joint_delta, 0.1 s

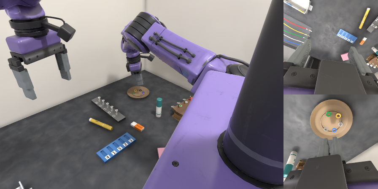R joints 109 12 -47 61 52 -75 -52, 502 -593 84, -18 -14 -98, 44 -90 5, 11. L joints 137 -10 57 61 3 -104 86, 482 -92 333, 0 0 -100, 0 -100 0, 94. Torso joints 780. Base. Camera 90 146 560, 40 -73 -55, -88 -48 0

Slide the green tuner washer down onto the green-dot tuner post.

R414533523368500448500500 L500499500498502497501500 T499 B500500500
